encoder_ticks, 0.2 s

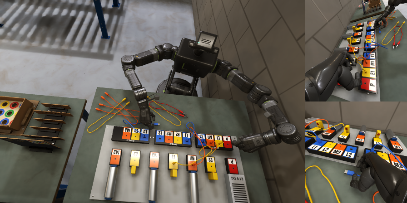R joints 112 45 -80 86 93 -55 41, 674 -134 846, -8 50 -86, 99 17 0, 12, tips 18 28 107, 18 66 107, 7 44 74, -10 41 66, -21 39 60. L joints 134 37 -92 34 127 -95 -34, 660 322 984, -19 -19 -96, -71 71 0, 12, tips 17 -27 107, 18 -66 108, 7 -44 74, -10 -40 66, -21 -39 59. Torso joints 85. Base. Camera 1004 -104 1742, -47 -9 -88, -32 94 8
3320,2563,1136,3029,3106,1426,2517,12,18,28,107,18,66,107,7,44,74,-10,41,66,-21,39,60,3578,2472,999,2437,3490,968,1660,12,17,-27,107,18,-66,108,7,-44,74,-10,-40,66,-21,-39,59,85,0,0,2048

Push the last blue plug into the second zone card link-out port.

3323,2563,1121,3031,3118,1438,2506,12,17,28,107,18,66,108,7,43,73,-10,41,66,-21,39,59,3579,2472,999,2437,3490,968,1660,13,18,-27,107,18,-66,108,7,-44,74,-10,-40,66,-21,-39,59,85,0,0,2048
